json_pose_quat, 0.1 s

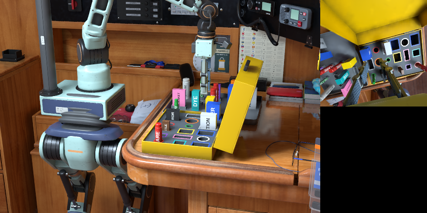R 6 -451 173, 0 0 -100, -100 -1 0, 40. Base. Camera -1704 -760 720, 91 26 -34, 27 -96 -1
{"arm": {"position": [0.006, -0.451, 0.173], "rotation": [0.003, 0.709, -0.705, 0.000], "gripper": 0.040}, "base": [0.000, 0.000, 0.000]}

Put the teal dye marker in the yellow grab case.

{"arm": {"position": [0.050, -0.435, 0.173], "rotation": [0.000, 0.709, -0.705, 0.001]}}
